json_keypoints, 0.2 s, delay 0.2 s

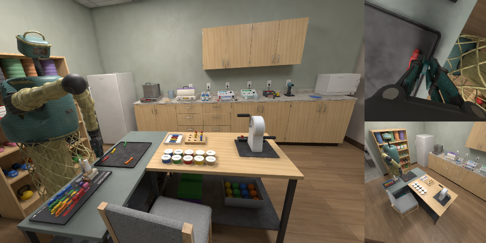R 401 -33 52, 1 0 -100, -100 -4 -1, 15. Base. Camera 1313 -1060 712, -16 93 -33, 99 15 -6
{"arm": {"points": [400.7, -33.9, 171.8, 419.0, -32.7, 51.9, 383.6, -33.9, 51.7]}, "base": [0.0, 0.0, 0.000]}

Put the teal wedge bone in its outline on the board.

{"arm": {"points": [401.0, -33.9, 178.7, 414.9, -33.0, 58.7, 388.0, -34.0, 58.6]}}
